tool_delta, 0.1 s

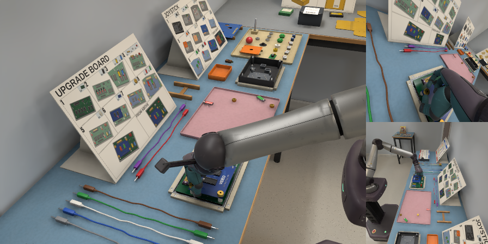R 9 663 653, 0 100 0, -23 0 97, 11, tips 18 28 107, 19 64 108, 6 45 63, -10 43 55, -22 42 50. Base. Camera 693, -2 57 82, 100 3 0

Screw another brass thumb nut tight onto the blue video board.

R501501501500500431501t500501499i499502500m500498507r500498506l501498505 B500500500
